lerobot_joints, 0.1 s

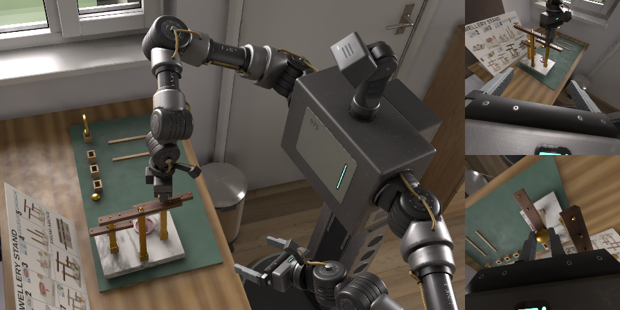R joints 114 23 -115 107 -69 17 -163, 506 -178 248, -1 0 -100, 42 91 0, 25. L joints 87 67 -78 144 -34 -4 -89, 416 141 357, 33 -83 -46, -94 -30 -13, 110. Torso joints 798. Base. Camera 885 645 1503, -38 -53 -76, -87 49 9
{"right_j1.pos": 114.4, "right_j2.pos": 23.1, "right_j3.pos": -115.0, "right_j4.pos": 107.2, "right_j5.pos": -69.2, "right_j6.pos": 17.4, "right_j7.pos": -162.8, "right_grip.pos": 22, "left_j1.pos": 87.0, "left_j2.pos": 66.8, "left_j3.pos": -78.3, "left_j4.pos": 143.9, "left_j5.pos": -34.4, "left_j6.pos": -4.2, "left_j7.pos": -88.7, "left_grip.pos": 100, "t1.pos": 798.4, "forward.pos": 0.0, "left.pos": 0.0, "turn_left.pos": 0.0}

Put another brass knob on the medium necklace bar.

{"right_j1.pos": 114.4, "right_j2.pos": 23.2, "right_j3.pos": -115.0, "right_j4.pos": 107.3, "right_j5.pos": -69.2, "right_j6.pos": 17.2, "right_j7.pos": -162.7, "right_grip.pos": 13, "left_j1.pos": 87.0, "left_j2.pos": 66.8, "left_j3.pos": -78.3, "left_j4.pos": 143.9, "left_j5.pos": -34.4, "left_j6.pos": -4.2, "left_j7.pos": -88.8, "left_grip.pos": 100, "t1.pos": 798.4, "forward.pos": 0.0, "left.pos": 0.0, "turn_left.pos": 0.0}
